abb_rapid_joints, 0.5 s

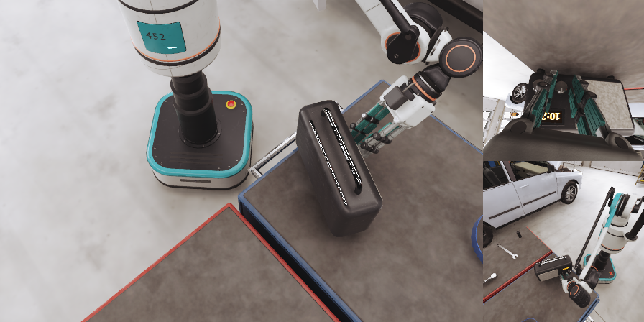R joints -59 67 127 -38 110 -54, 517 531 68, 31 -60 -74, 94 32 14, 32. Torso joints 253. Camera 1001 342 862, -47 -8 -88, -8 100 -5
MoveAbsJ [-59.1,66.8,127.1,-38.0,110.4,-53.8], vmax, fine, tool0;
g_MoveTo 31.5;
Set_torso [253.4];

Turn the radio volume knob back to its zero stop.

MoveAbsJ [-61.2,64.0,120.1,-37.7,111.7,-52.1], vmax, fine, tool0;
g_MoveTo 112.2;
